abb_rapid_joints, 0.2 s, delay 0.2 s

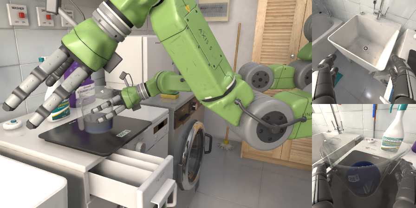R joints -26 18 58 18 10 -30 95, 766 145 950, 82 43 -38, 46 -89 -1, 126, tips 18 -85 140, 18 85 140, -18 85 140, -18 -85 140. L joints 37 11 64 71 50 -126 131, 559 531 1109, 61 35 -71, 50 -87 0, 126, tips 18 74 147, 18 -74 147, -18 -74 147, -18 74 147. Torso joints 644. Camera 227 793 1211, 42 -86 -29, -90 -44 0
T_ROB_R: MoveAbsJ [-26.2,18.1,57.5,17.8,10.0,-29.5,95.2], vmax, fine, tool0;
T_ROB_R: g_MoveTo 126.1;
T_ROB_R: Set_thumb [18.4,-84.6,140.1];
T_ROB_R: Set_index [18.4,84.8,140.3];
T_ROB_R: Set_middle [-18.4,85.0,140.2];
T_ROB_R: Set_ring [-18.4,-84.9,140.1];
T_ROB_L: MoveAbsJ [37.1,10.9,63.9,71.2,49.9,-126.3,130.7], vmax, fine, tool0;
T_ROB_L: g_MoveTo 126.1;
T_ROB_L: Set_thumb [18.4,74.0,146.6];
T_ROB_L: Set_index [18.4,-74.1,146.5];
T_ROB_L: Set_middle [-18.4,-74.1,146.5];
T_ROB_L: Set_ring [-18.4,74.1,146.5];
Set_torso [644.4];

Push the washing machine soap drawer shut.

T_ROB_R: MoveAbsJ [-26.1,2.2,72.3,24.6,11.5,-36.0,97.2], vmax, fine, tool0;
T_ROB_R: Set_thumb [18.4,-84.3,141.0];
T_ROB_R: Set_index [18.4,84.7,140.4];
T_ROB_R: Set_middle [-18.4,85.3,139.9];
T_ROB_R: Set_ring [-18.4,-85.4,140.0];
